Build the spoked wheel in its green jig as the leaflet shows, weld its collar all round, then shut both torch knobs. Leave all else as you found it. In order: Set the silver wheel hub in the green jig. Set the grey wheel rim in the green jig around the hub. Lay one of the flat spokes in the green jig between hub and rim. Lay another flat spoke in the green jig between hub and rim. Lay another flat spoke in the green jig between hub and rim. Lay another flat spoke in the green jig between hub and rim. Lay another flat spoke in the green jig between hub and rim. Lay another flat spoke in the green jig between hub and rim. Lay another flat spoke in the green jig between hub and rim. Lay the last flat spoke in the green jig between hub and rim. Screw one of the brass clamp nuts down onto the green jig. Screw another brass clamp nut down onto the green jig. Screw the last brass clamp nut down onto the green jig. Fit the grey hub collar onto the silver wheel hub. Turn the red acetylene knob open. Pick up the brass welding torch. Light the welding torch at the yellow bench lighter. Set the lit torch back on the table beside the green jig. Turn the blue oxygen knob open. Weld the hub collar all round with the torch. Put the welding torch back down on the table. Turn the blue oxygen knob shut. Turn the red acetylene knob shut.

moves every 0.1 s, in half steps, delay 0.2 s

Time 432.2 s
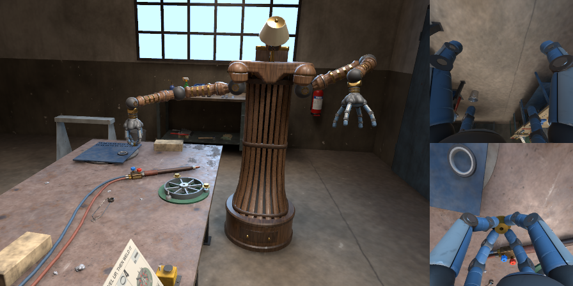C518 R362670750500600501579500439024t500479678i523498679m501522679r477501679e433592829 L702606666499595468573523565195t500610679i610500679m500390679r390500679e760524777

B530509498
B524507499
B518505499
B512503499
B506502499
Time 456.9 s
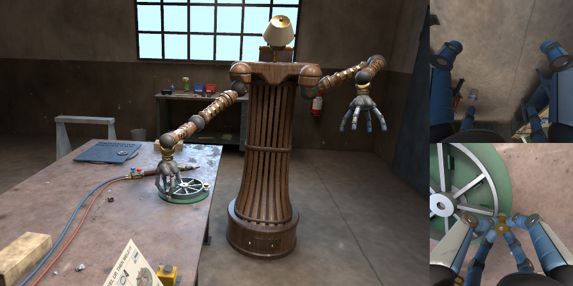C518 R440694621500600500409500458024t500479678i523502679m498523679r477498680e473624721 L703606645499595468573523564195t500610679i610500679m500390679r390500679e763524754

R502498501498596499500e509502492
R500498503498596499500
R500498503498596499500
R500498503498598499500
R502498501499592502500t500514492
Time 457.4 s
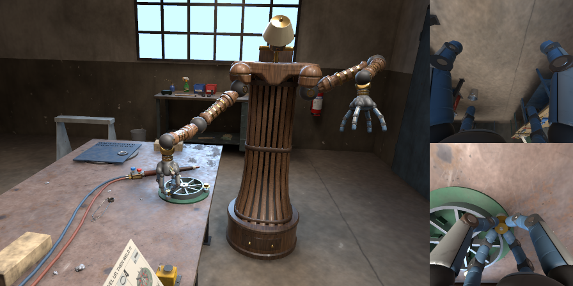C518 R440694621500600501412500547024t500480678i523502679m497523679r477498680e476626719 L703606645499595468573523564195t500610679i610500679m500390679r390500679e763524754

R500498503499558502500t500509495i484498491m503483490r517502490
R500498503498520499500t500499498i496498496m503496496r504502496
Rt500491500i506498499m502507499r493502499
R502498501499500502500t500489501i508498500m502509500r491502500
Ri509498501m501510501r490502501
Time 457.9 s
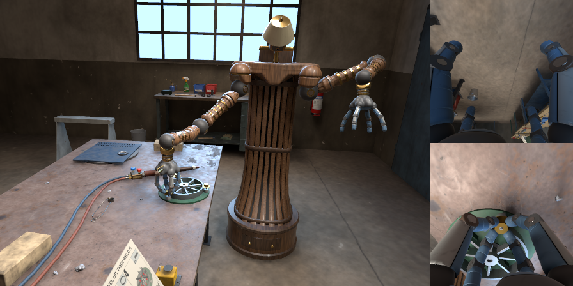C518 R440694621501600500458500591025t500479678i524502679m498523679r477498679e479628718 L704606645499595468573523564195t500610679i610500679m500390679r390500679e763524754

Rt500496501i505500501m501505501r495501501
Ri501500500r499500500
R499498502500494500500t500501500m500499500
R499498502500462500500e493484496
R500498503500424500500
